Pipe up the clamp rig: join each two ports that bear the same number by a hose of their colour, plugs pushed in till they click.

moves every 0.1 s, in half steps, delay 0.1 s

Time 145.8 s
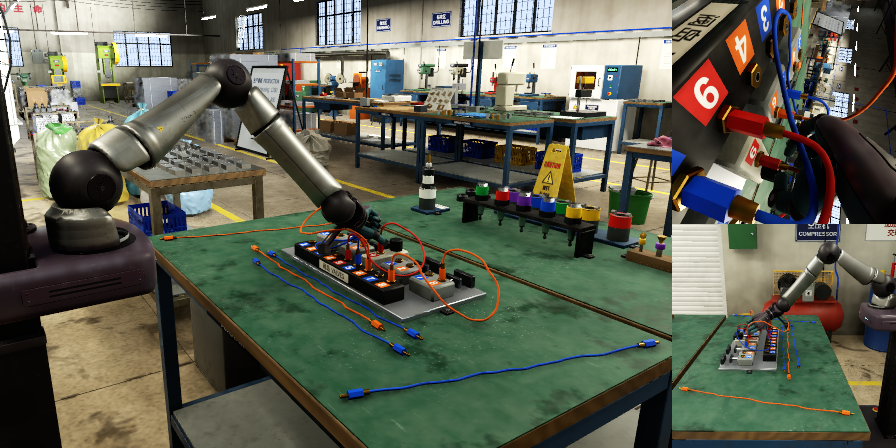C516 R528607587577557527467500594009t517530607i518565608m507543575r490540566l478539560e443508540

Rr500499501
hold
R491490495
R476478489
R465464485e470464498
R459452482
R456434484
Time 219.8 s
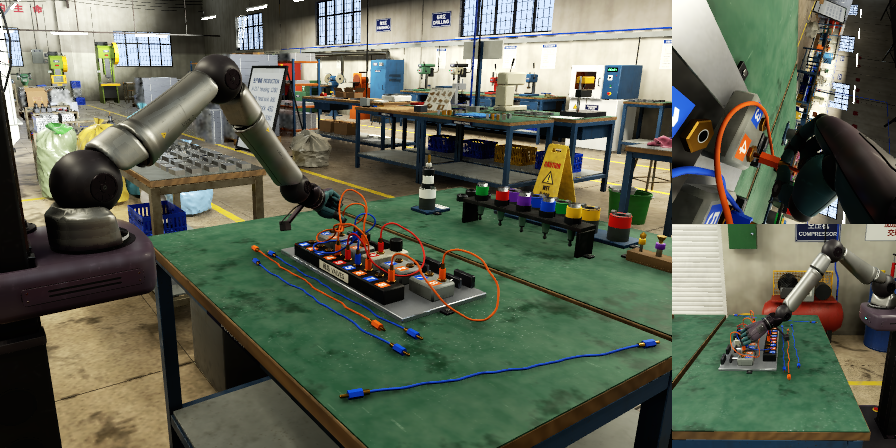C516 R505605626580556521474500597000t518538606i519554609m507545563r490543555l478542550e437506544

R491514492t504526480i506475478
R490518490i506474478
R488522489i507474477
R490528488
R491526489t504526479
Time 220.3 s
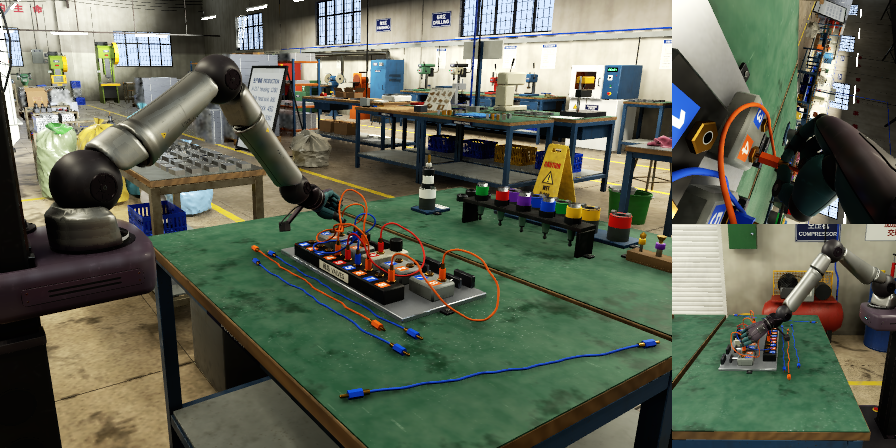C516 R505606626580556522474500597000t518538606i519555609m507545563r490543555l478542550e437506544

R493530488
R491532489
R490532488
R491534489
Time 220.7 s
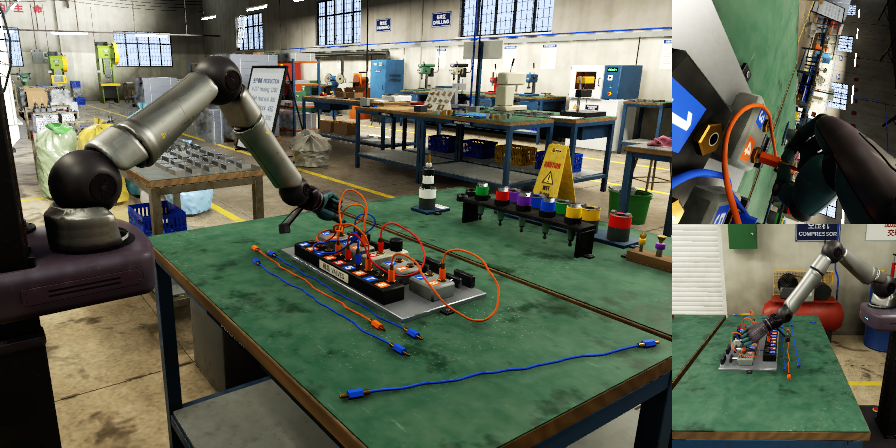C516 R505606626580556522474499597000t518538606i518555609m507545563r490543555l478542550e437507544

R493536488
R494536489
R496528493
hold
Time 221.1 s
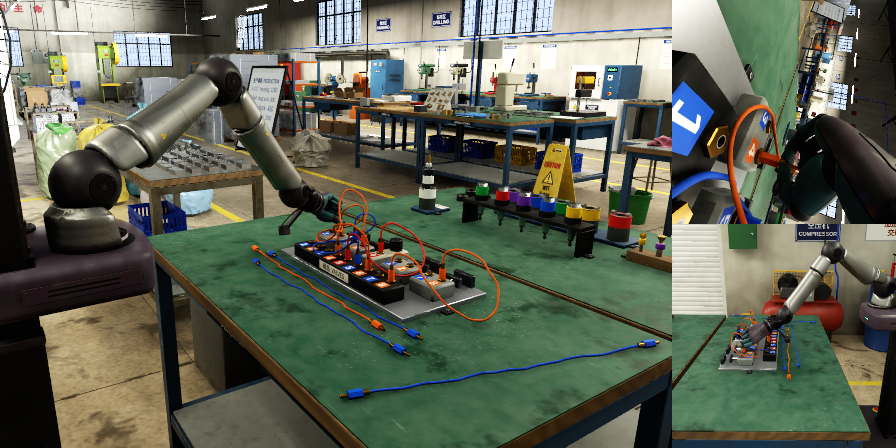C516 R504607626580556522474499597000t518539606i518556609m507545563r490543555l478542550e438507544

hold
hold
R495520494t504525481i507473478l500500501
R493514495t503518487i505479485m500500502r500499502l500499501
R493508498t501504497i501495494m500499507r500499504l501499503
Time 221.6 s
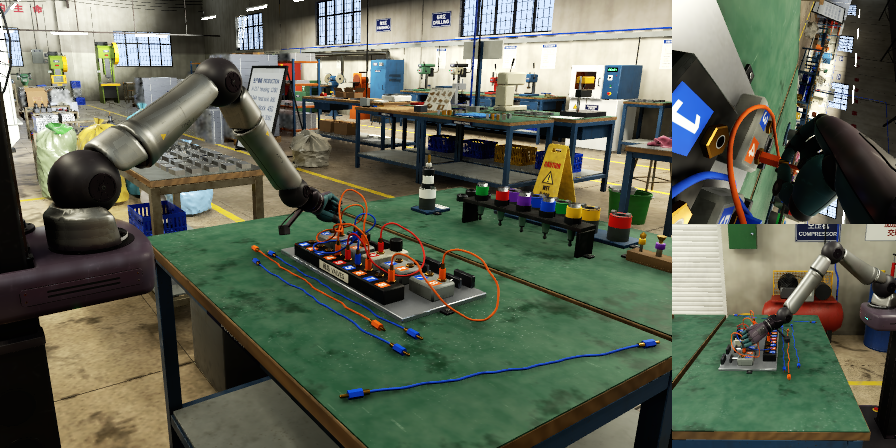C516 R504607626580556522474500597000t518539606i518556609m507545563r490543555l478542551e438507544

R493502501t500493501i499507498m500499507r500498508l501498507
R492500499t500490502i499509499r500499505l500498505
Rt500489503i499510501l500499503
Rt501492501i499505501m500500502r500500502l500500502
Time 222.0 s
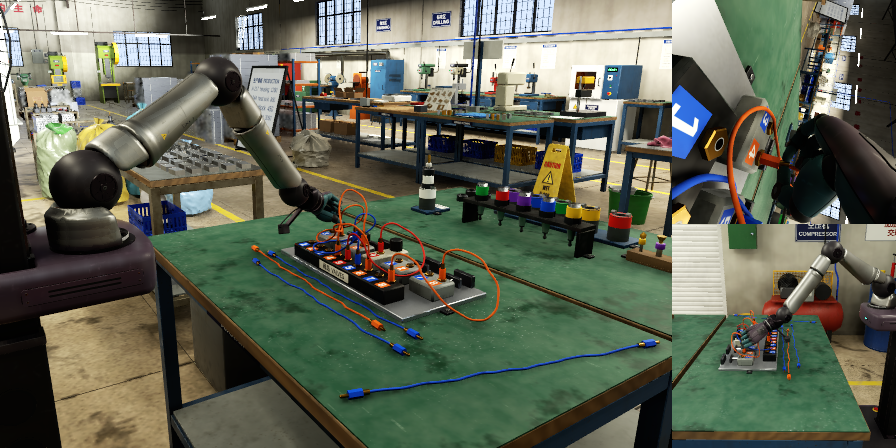C516 R504608626579557521474501597006t517532606i518562607m507544570r490541562l478539557e437507545

Rt500498499i500501500m500500504
Rt500502499i500499500r500500502
Rr500500502l500500501
R497496497i500499500
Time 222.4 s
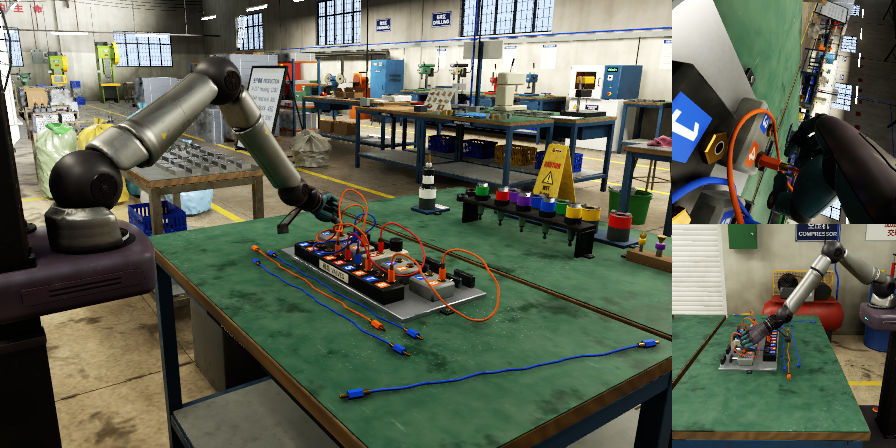C516 R503608626579557521474501597010t517529607i518565608m507543574r490541565l478539559e437507544

R485486494503500500500r500499501
R471474490l501500501
R461460488
R457446486
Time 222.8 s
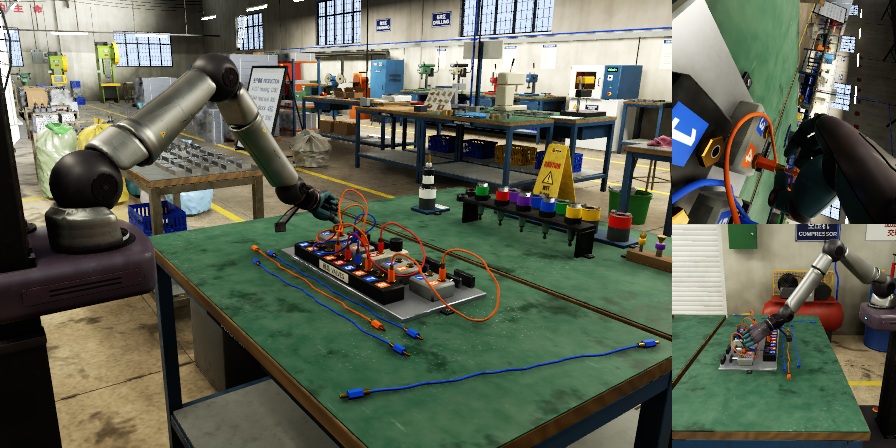C516 R500605625579557522474500597009t517530607i518564608m507543574r490540566l479539560e434503544

R455426486
R451406481500502503500
R443396477498508510500
R438398471495516517500
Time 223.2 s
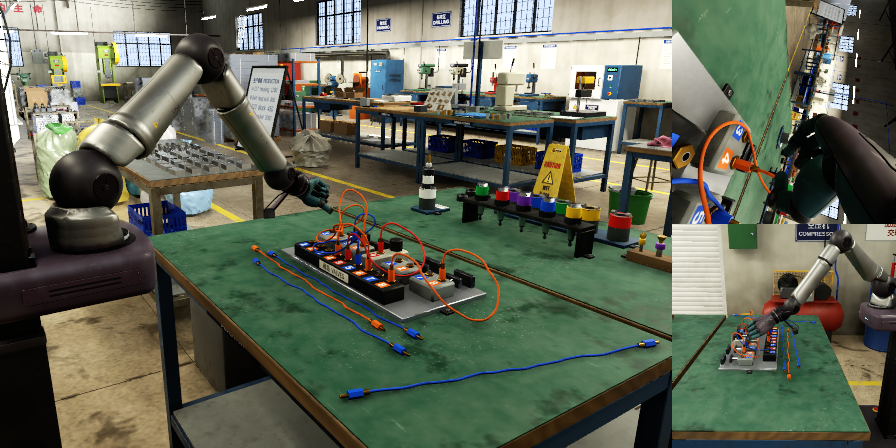C516 R493592623579558521475499597009t517530607i518564608m507543574r490540566l479539560e427492540

R441426468495524525500
R448456468494530531500
R455482467495534535500
R460496470496536537500
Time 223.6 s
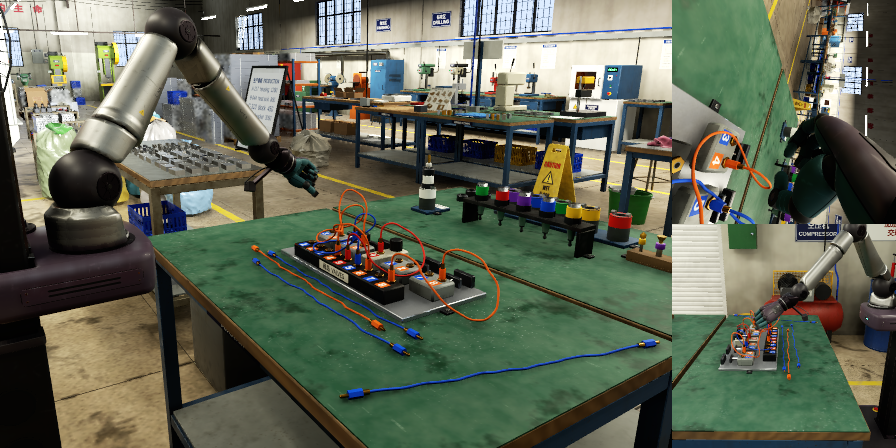C516 R484584618572569509488500599009t517530607i518564608m507543574r490540566l479539560e415483536

R460502470499536537500
R462504469500536538500
R462504469502536537500
R463504468504536536500
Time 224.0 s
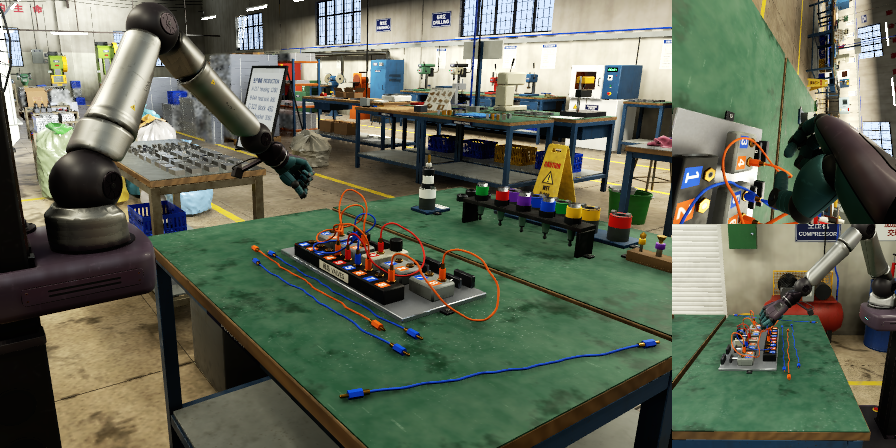C516 R478585613557582496508499600009t517530607i518564608m507543574r490540566l479539560e406481537

R463506468506536536500
R463506468506536536500
R463506468509536536500
R463506468511534535500
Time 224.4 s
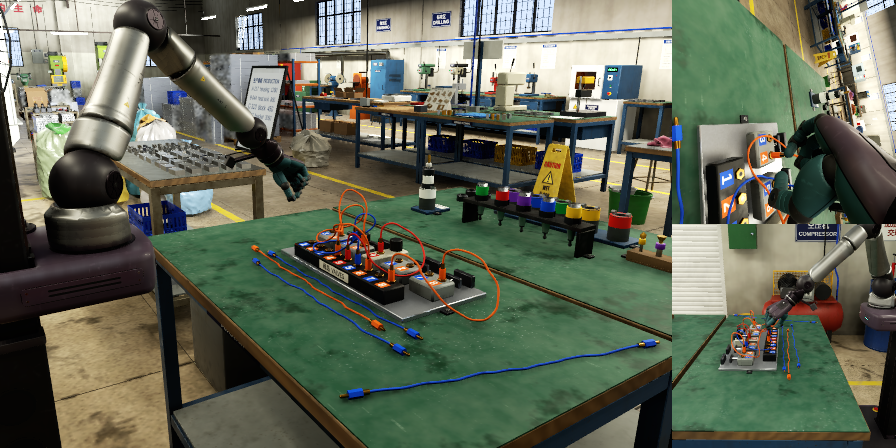C516 R471586609538592490527499596009t517530607i518564608m507543574r490540566l479539560e401480537

R463506468512534534500
R463506468514536535500
R463508468515536534500
R463508468517536533500
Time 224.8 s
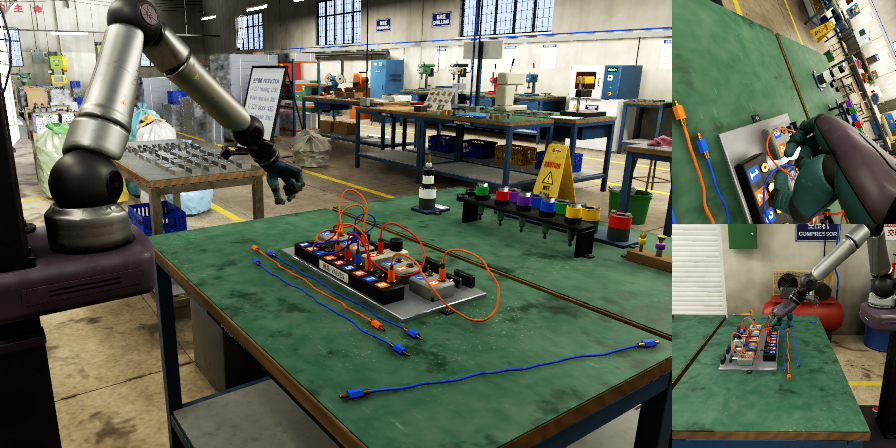C516 R465588604519598491545499589009t517530607i518564608m507543574r490540566l479539560e400478534

R463514468518536532500
R465520469520536530500
R466532471523536531500
R470544470523536531500
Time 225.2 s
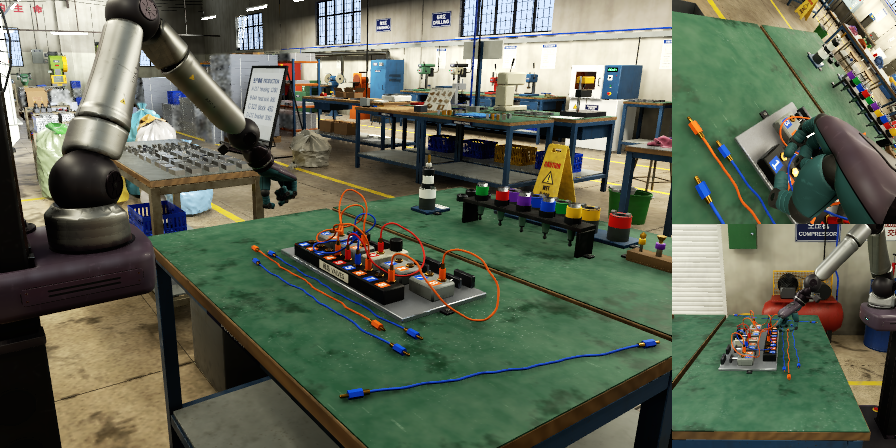C516 R458591600501600500561499579009t517530607i518564608m507543574r490540566l479539560e402476531

R472554472524534529500
R473562473524536527500
R473566473527536524500
R474570475529536523500e658546453
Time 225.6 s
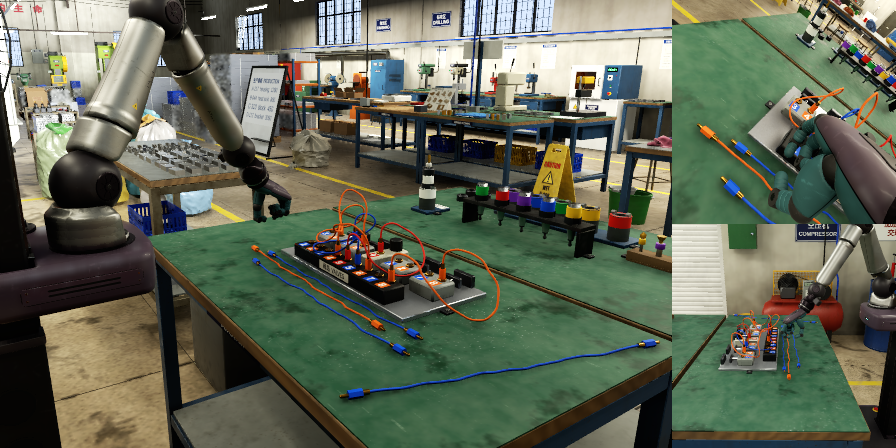C516 R454600597488598514575500566009t517530607i518564608m507543574r490540566l479539560e419477525

R473574476531536522500e663568459
R472578479531534522500e652586471
R475582485527526517500e629594490
R481580490520518512500e599594504
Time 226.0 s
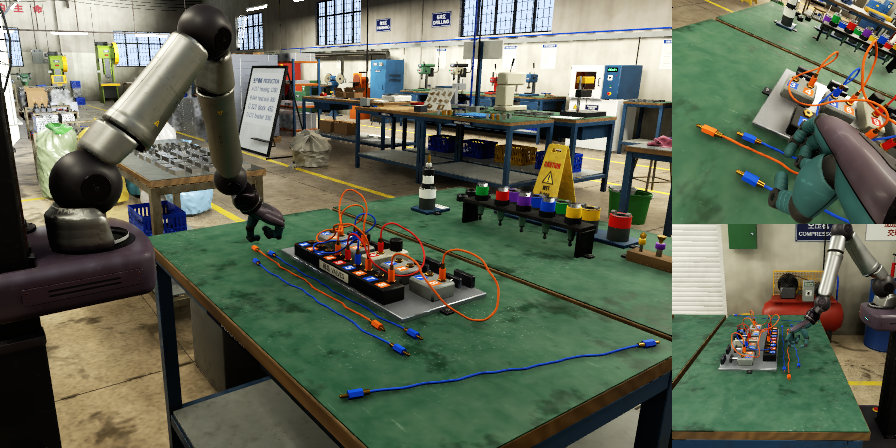C516 R450613594482593531586500551009t517530607i518564608m507543574r490540566l479539560e442488520

R489558496e564570509
R495534497
hold
hold
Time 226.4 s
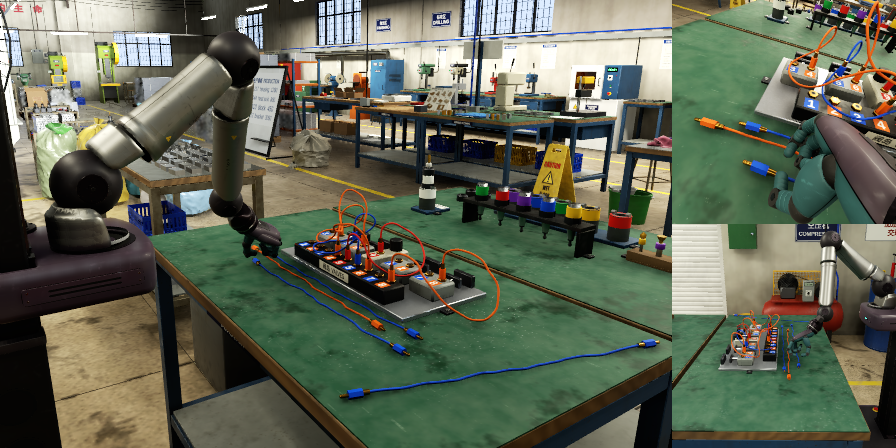C516 R448620594481591536588500547009t517530607i518564608m507543574r490540566l479539560e450497521

hold
hold
R497512505
R492526512500498500500
R490536516
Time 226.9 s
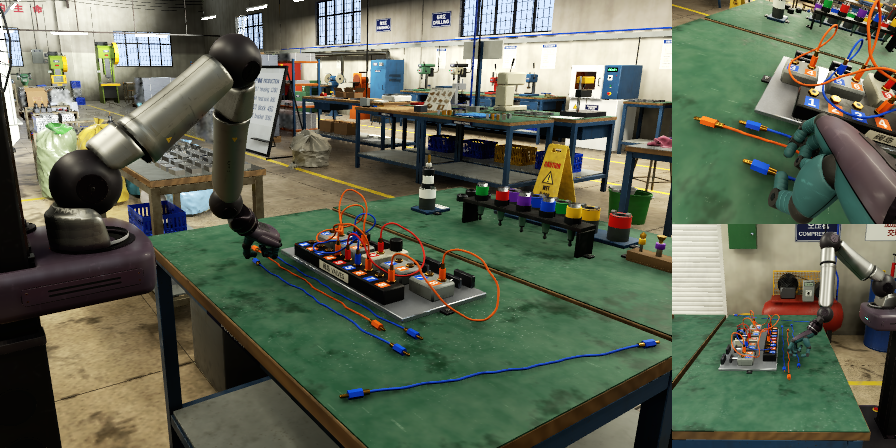C516 R448622595480591536588500548009t517530607i518564608m507543574r490540566l479539560e451498522

R490538513499498498500
R494534508
R497528503
R497520500
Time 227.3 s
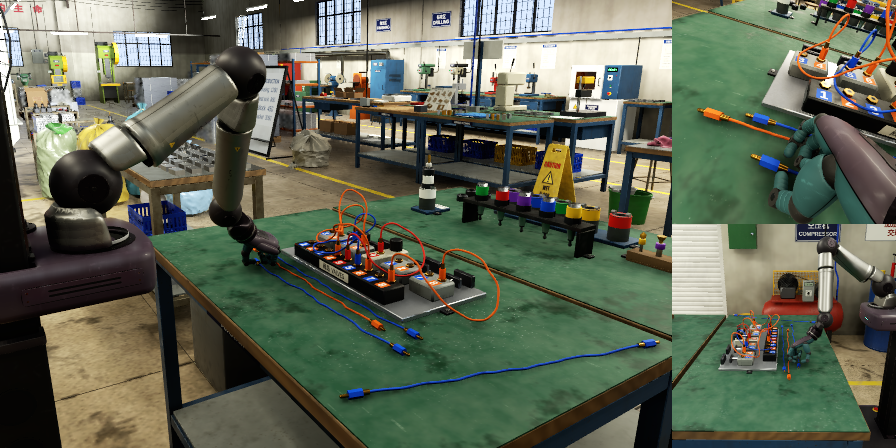C516 R447627597481591535588500548009t517530607i518564608m507543574r490540566l479539560e453504526

hold
hold
hold
Rt500504500i501495500
hold
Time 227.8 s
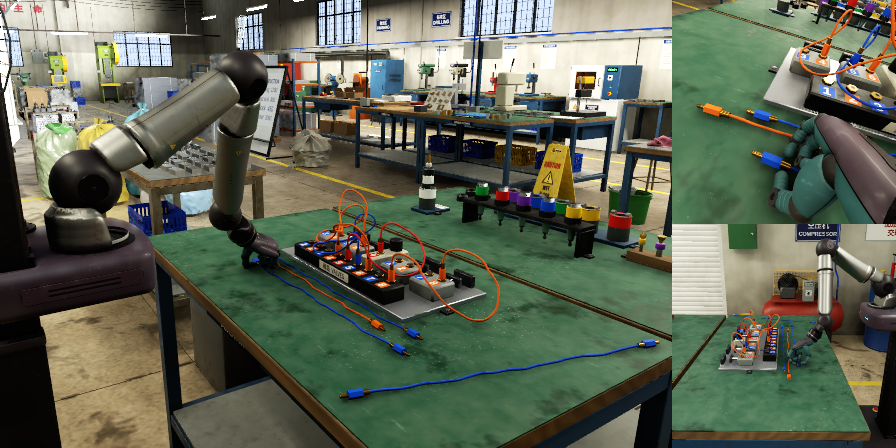C516 R447628597481591535588500548009t518530606i518564608m507543574r490540566l479539560e453505527

R500500500
Rt499502501i500496501
Ri500496501
R500500497t499502500i500495500
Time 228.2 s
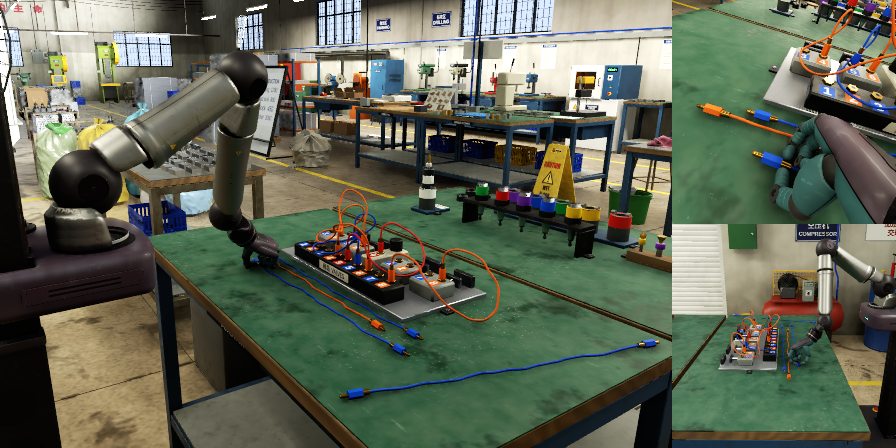C516 R447628597481592535588500548002t518534606i518558608m507544574r490540566l479539560e453505527

Rt500503500i501495500
Rt500500499i500499499
Rt500502498i500497498m500500498r500500498l500500498
Rt500503498m500500497r500500497
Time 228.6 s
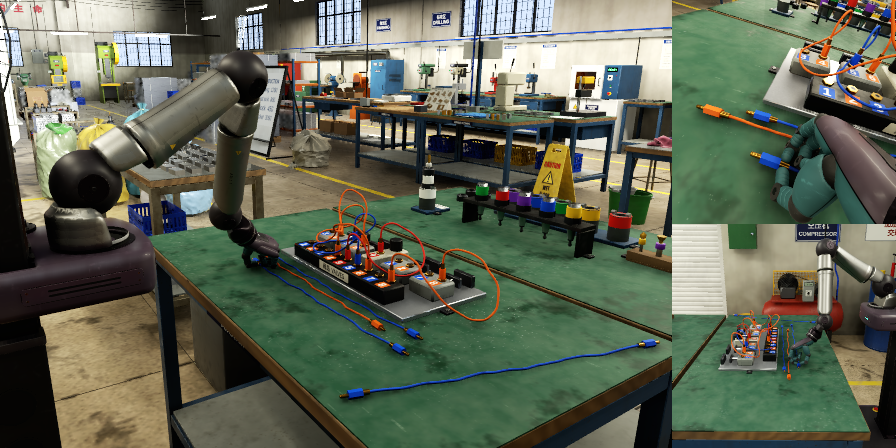C516 R447628597481592535588500548000t518534606i519556608m507544574r490540566l479539560e453505527

Rt500504499i501496499m500500497r500500497l500500497
Rm500500497r500500497
Rm500500497r500500497l501500498
Rm500500497r500500497l501501498
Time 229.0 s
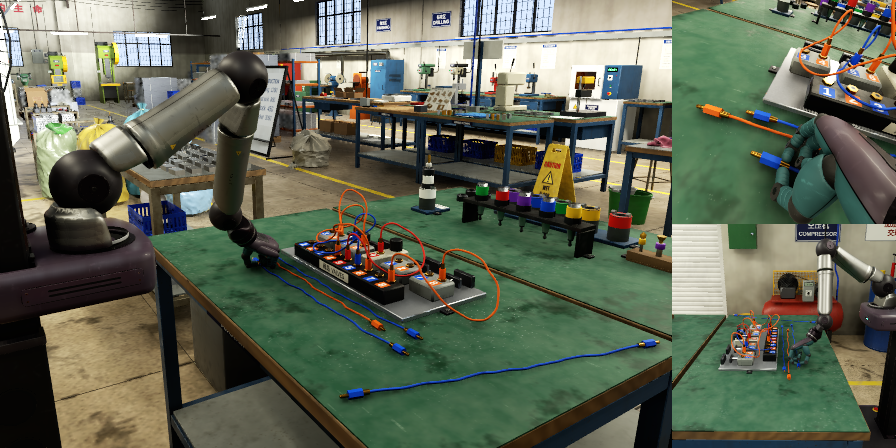C516 R447628597481592535588500548000t518535606i519555608m507544570r490540562l479539557e453505527

hold
Ri500496498m500500497r500501498l500500498
hold
R497500497m500500497r500501498l500500498
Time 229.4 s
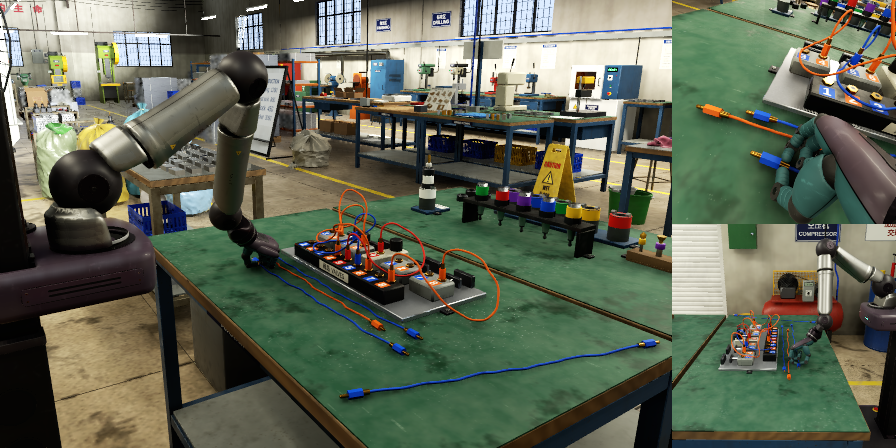C516 R447628597481592535588500548000t518535606i519555608m507544566r490541559l479540554e453505527

R497494497
R497486497
R497480497i501497498m500501500r499501499l500501499
R499474498t500502499i500498499m500501501r499501500l500501500
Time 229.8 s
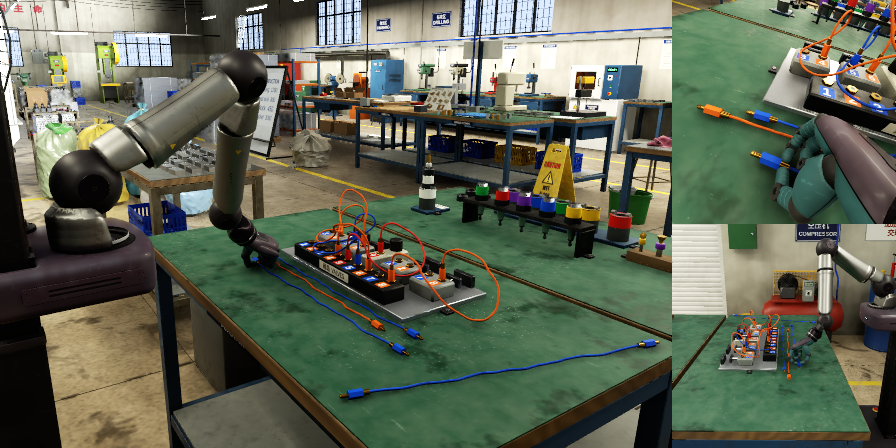C516 R447627597481592535588500548000t518535606i519555608m507544564r490541558l479540552e452503526

R500474497m500500502r500500501l500500501
R500474497m500500503r500500502l500499502
Rr500500502
hold
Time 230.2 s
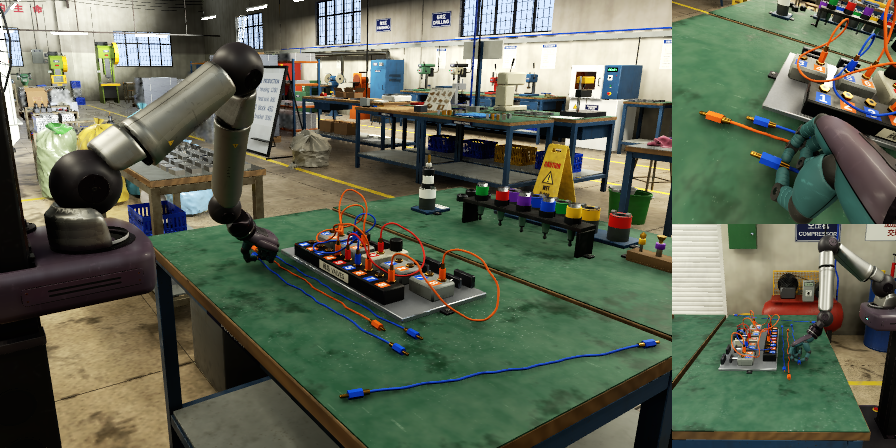C516 R447624597481592535588500548000t518535606i519555608m507544567r490541559l478540554e450500525

hold
hold
R504490499492494496500t500504498i500497498r500500501l501500501
R509482498485486491500t501507496i501494496l501500500
R514472499477478485500t501511494i502490494m500500499r500500499l500501499
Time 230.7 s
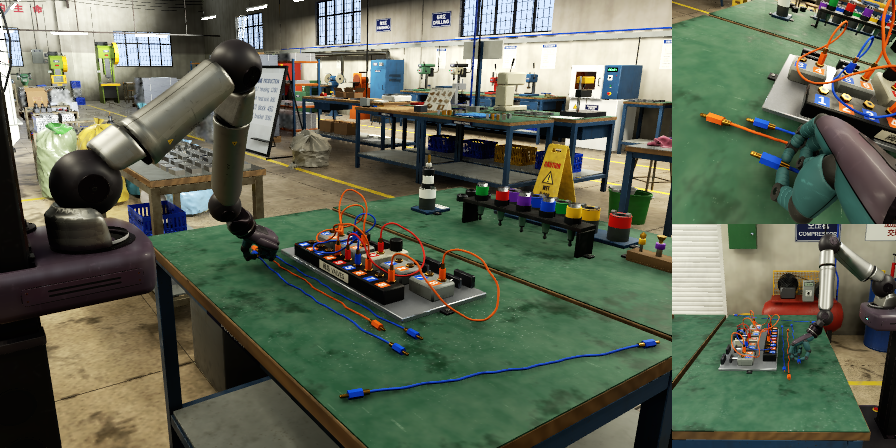C516 R447623597481592535587500549000t518535606i519555608m507544567r490542560l478540554e450499525

R517466496471472480500t501512494i502489494m500500497r500501497l500501498
R519462495468468477500t501512494l500501498
R520458496468468474500m500500497r500501497l500501498
R520458496470466473500t502512494i499490494m500501498
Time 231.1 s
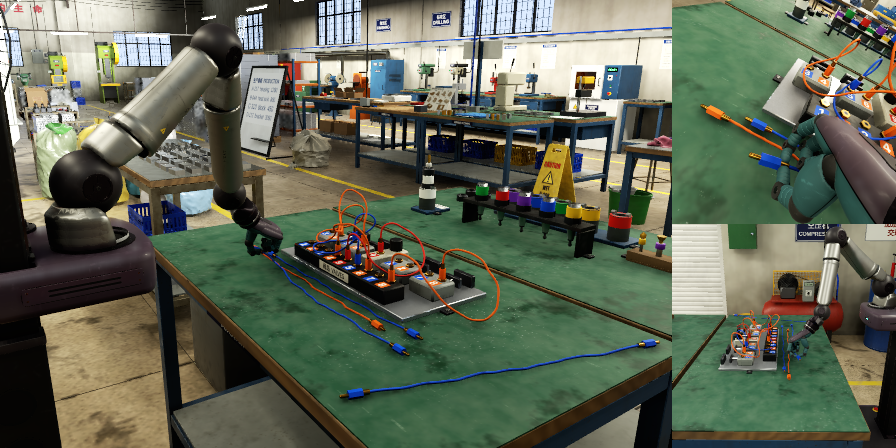C516 R450619596487598517579500562000t517536606i522553607m507544565r490542558l478541553e435489529

R520458496470468470500
R520458496470466470500
R519458498472468469500
R519456498473466467500
